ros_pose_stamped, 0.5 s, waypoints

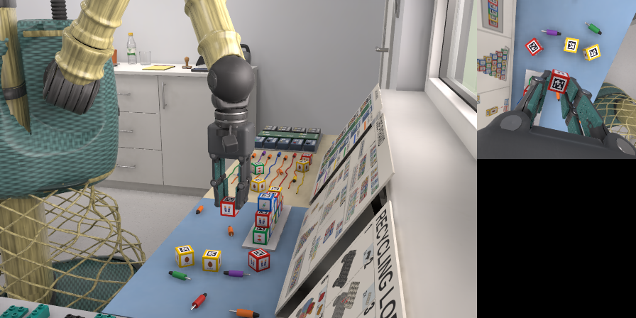R 366 -739 820, -1 -1 -100, -81 58 0, 29. Base. Camera 112 -1583 1168, 29 91 -29, 95 -30 0
pose: {position: {x: 0.3656, y: -0.7390, z: 0.8195}, orientation: {x: 0.458, y: -0.889, z: 0.004, w: 0.006}}
gripper: {position: 0.0290}
base: {forward: 0.0000, left: 0.0000, turn_left: 0.000}

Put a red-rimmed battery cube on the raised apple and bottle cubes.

pose: {position: {x: 0.4598, y: -0.6755, z: 0.8500}, orientation: {x: 0.481, y: -0.877, z: 0.003, w: 0.003}}
gripper: {position: 0.0210}
base: {forward: 0.0001, left: 0.0000, turn_left: 0.000}
